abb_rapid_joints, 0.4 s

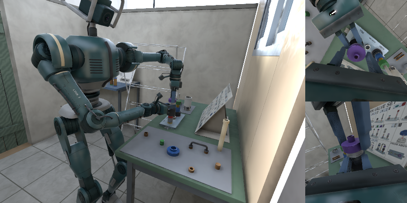R joints 38 -8 -85 78 135 11 -98, 343 329 133, 29 96 -4, 96 -29 0, 25. L joints 104 80 -109 127 89 -84 -101, 342 327 174, 1 -1 -100, -54 84 -1, 58. Torso joints 409. Base. Camera 759 -516 458, -53 79 -31, 82 57 7
T_ROB_R: MoveAbsJ [37.7,-7.9,-85.3,77.6,134.7,10.6,-97.6], vmax, fine, tool0;
T_ROB_R: g_MoveTo 25.2;
T_ROB_L: MoveAbsJ [104.3,80.1,-109.2,127.0,88.9,-83.9,-100.7], vmax, fine, tool0;
T_ROB_L: g_MoveTo 58.5;
Set_torso [408.8];
Set_base [0.0,0.0,0.0];

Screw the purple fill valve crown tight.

T_ROB_R: MoveAbsJ [37.8,-8.0,-85.2,77.5,134.7,10.6,-97.6], vmax, fine, tool0;
T_ROB_R: g_MoveTo 0.4;
T_ROB_L: MoveAbsJ [106.3,80.4,-111.4,127.0,89.3,-83.3,-49.1], vmax, fine, tool0;
